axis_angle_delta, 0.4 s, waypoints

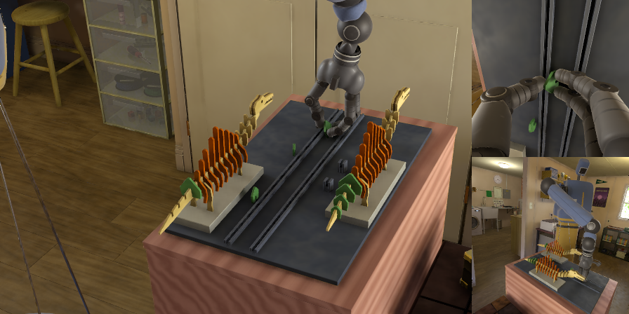R 876 -112 42, -16 15 -98, 70 -68 -22, 12, tips 0 -18 177, 15 16 178, -15 17 178. Base. Camera 284 -1552 927, 20 82 -53, 96 -27 -5

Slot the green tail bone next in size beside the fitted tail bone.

position: 0.5 -0.5 0.1; rotation: -0.68 -0.73 0.01 5.0; gripper: 1.3; thumb: 0.0 0.0 0.0; index: 0.0 0.0 0.0; middle: 0.0 0.0 0.0
base: 0.0 0.0 0.0
